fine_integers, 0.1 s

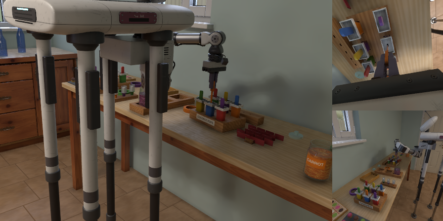R 577 -24 1057, 0 1 -100, -99 12 1, 6. Base. Camera -589 -966 1407, 65 70 -31, 74 -67 4
57690,-2392,105698,-20771,23545,142,628,0,0,0

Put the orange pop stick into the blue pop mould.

57628,-2383,105192,-20772,23544,148,28,-12,21,0
